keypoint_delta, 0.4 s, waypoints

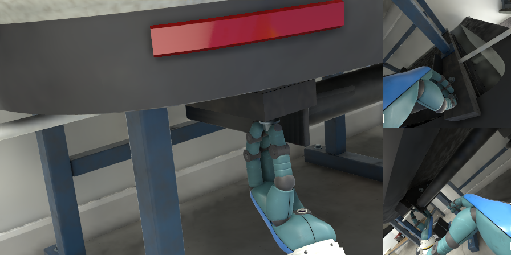R 293 265 643, -86 0 -50, -50 0 86, 96, tips 15 -12 123, 21 106 124, 4 106 125. L 70 185 607, -1 -100 0, 31 0 -95, 12, tips 15 -32 125, 24 -59 125, 7 -59 125. Base. Camera 363, -3 27 96, 99 11 0

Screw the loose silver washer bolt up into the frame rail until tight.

R500500500i500500501 L500500500506500519493500480t502474490i498511496m499511495 B500500500
